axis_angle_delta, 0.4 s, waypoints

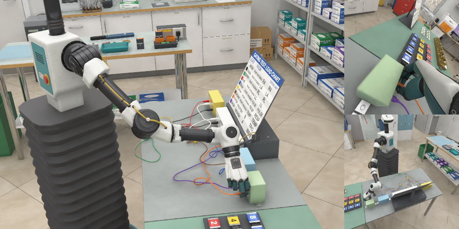R 302 -726 41, 6 -4 -100, -52 -85 0, 7, tips 15 37 124, 23 58 125, 7 58 124, -10 42 56, -22 42 51. Base. Camera -603 -1549 969, 53 72 -44, 79 -61 -6

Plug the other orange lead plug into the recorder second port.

position: 0.6 -0.2 0.0; rotation: -0.47 -0.78 0.43 0.4; gripper: 0.0; thumb: 0.3 2.1 -0.8; index: -0.2 -1.1 -0.4; middle: -0.1 -0.9 -0.4; ring: 0.0 -0.1 0.1; little: 0.1 0.0 0.1
base: 0.0 0.0 0.0
